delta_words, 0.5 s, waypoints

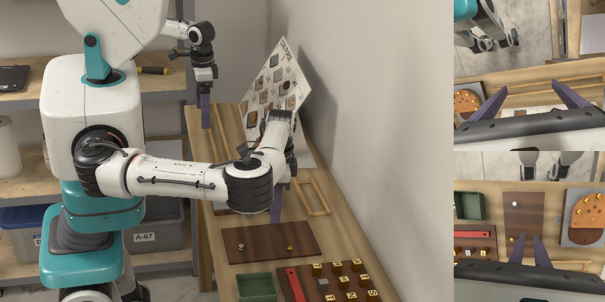R 122 882 1122, 0 100 0, -2 0 100, 22. L -69 829 1547, 0 100 0, -15 0 99, 120. Base. Camera 957, 0 53 85, 100 0 0

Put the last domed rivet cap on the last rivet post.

R right 39 down 25 near 55 open 1 L right 0 tipaway 0 B500500500
